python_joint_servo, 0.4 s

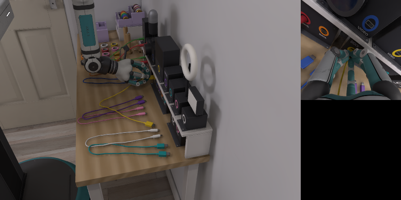R joints -12 76 105 10 -66 108, 662 93 67, 91 4 -42, -9 -96 -28, 9, tips 0 -13 145, 9 -3 144, 7 10 144, -7 11 143, -12 -6 144. Torso joints 820. Base. Camera 469 -896 682, 16 78 -60, 97 -22 -2
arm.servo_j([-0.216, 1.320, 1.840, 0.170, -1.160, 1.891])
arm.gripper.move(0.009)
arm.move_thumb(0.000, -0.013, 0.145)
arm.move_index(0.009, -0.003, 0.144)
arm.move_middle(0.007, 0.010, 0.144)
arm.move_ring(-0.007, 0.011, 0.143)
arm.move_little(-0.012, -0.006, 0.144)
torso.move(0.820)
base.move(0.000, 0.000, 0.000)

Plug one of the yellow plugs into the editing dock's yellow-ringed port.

arm.servo_j([-0.211, 1.340, 1.799, 0.169, -1.179, 1.885])
arm.gripper.move(0.000)
arm.move_thumb(0.000, -0.011, 0.144)
arm.move_index(0.008, -0.002, 0.143)
arm.move_middle(0.006, 0.008, 0.142)
arm.move_ring(-0.006, 0.008, 0.142)
arm.move_little(-0.008, -0.003, 0.143)
